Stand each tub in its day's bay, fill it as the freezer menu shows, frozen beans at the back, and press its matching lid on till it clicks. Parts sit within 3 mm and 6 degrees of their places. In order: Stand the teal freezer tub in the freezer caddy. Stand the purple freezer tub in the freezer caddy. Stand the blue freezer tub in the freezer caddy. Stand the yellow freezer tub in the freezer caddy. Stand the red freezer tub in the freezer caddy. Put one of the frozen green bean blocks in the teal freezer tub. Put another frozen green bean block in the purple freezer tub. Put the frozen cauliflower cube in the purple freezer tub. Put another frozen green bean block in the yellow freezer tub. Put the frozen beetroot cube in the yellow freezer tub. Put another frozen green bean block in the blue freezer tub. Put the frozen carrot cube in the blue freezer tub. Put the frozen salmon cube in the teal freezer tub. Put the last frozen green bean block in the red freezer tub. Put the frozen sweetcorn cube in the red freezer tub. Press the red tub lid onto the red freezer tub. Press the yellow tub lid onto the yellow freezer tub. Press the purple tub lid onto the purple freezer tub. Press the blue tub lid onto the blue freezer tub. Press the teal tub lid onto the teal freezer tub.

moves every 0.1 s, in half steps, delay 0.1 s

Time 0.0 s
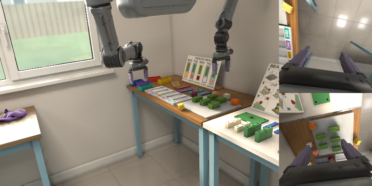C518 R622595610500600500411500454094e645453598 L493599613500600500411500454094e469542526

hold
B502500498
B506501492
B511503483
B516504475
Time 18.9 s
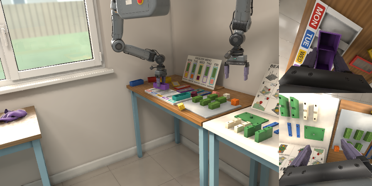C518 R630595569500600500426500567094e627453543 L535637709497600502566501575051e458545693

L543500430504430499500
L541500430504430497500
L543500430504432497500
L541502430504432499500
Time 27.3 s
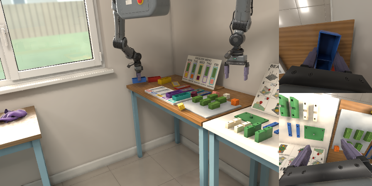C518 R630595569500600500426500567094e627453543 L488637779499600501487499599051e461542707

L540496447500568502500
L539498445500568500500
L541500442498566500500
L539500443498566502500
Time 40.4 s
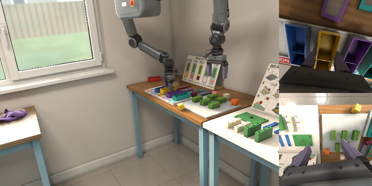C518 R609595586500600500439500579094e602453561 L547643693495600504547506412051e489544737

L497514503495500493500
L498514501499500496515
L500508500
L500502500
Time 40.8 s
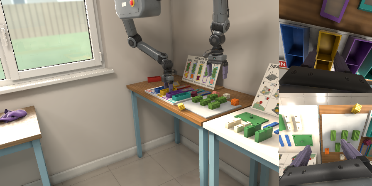C518 R609595586500600500439500579094e602453561 L547646693500600500547501412051e488544739

hold
L500500500
hold
hold
L499476503
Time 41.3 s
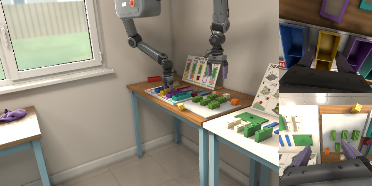C518 R609595586500600500439500579094e602453561 L547646693500600500547501412066e488544739

L497452510500494500500
L491446539498472501500
L485452571498450501506e422506515
L481472596500438500500e419502512
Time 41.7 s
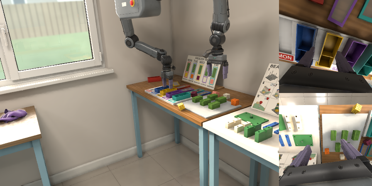C518 R609594586500600500439500579094e602453561 L546636699500600499559500419066e481544742

L479492603503432501500
L478500605503428501500
L479502603500428500500
L477502604500428500500
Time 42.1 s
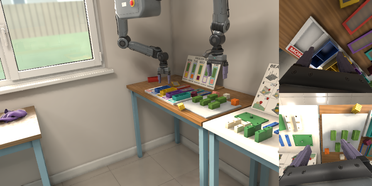C518 R609594586500600500439500579094e602453561 L541634721500600500592500460072e466544744

L479500603500428500500
L482500604502430499500
L482500604502430499500
L481500602500430500500e492504471
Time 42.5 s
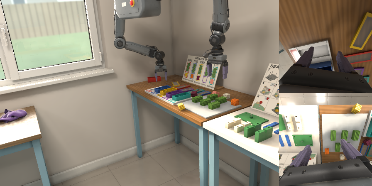C518 R609595586500600500439500579094e602453561 L537634745500600500599500514072e457544741

L480500600500430500500e502506470
L479500603503430501500
L480500605503430501500
L482498604500430500500
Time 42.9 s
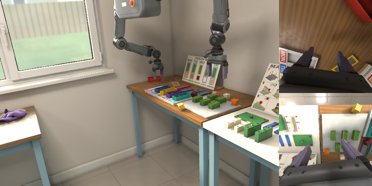C518 R609595586500600500439500579094e602453561 L532634768500600500577500564072e457545735

L481500602500430500500
L481500602502430499500
L479500603503430501500
L480504600501432502500
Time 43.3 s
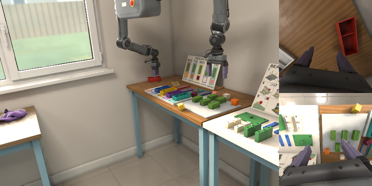C518 R609595586500600500439500579094e602453561 L527634793500600500526500597072e467546737

L484506593500438500500
L488510568502454499500
L491514541503472501500
L494510519501486502500
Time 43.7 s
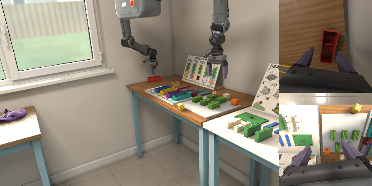C518 R609595586500600500439500579094e602453561 L524636808500600500491500600072e473545743

hold
hold
L501500497
hold
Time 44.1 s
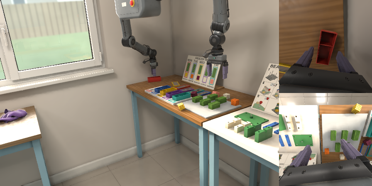C518 R609594586500600500439500579094e602453561 L524637809500600500488500599072e475544745

hold
L500524500
L502548499500502500475
L502548499
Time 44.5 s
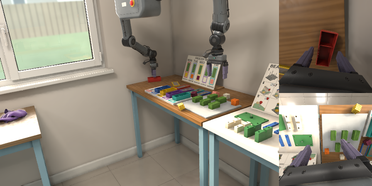C518 R609595586500600500439500579094e602453561 L524641809500600500488500599072e475544746

L500534500
L498518501
hold
hold
